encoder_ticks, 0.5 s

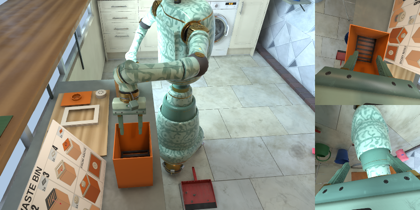R joints 10 60 -58 97 -105 63 -127, 189 -255 689, -33 55 -77, -87 -50 1, 110. L joints 102 65 -85 62 -146 114 30, 519 615 1088, 9 28 -96, 95 -31 0, 54. Torso joints 345. Base. Camera 637 1173 1672, -28 -72 -64, -93 36 1
2165,2727,1392,3149,857,2770,606,110,3207,2790,1079,2755,389,3343,2387,54,345,0,0,2048

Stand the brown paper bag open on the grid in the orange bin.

2165,2727,1392,3149,857,2769,606,110,3229,2833,1083,3066,411,3433,2396,26,345,0,0,2048
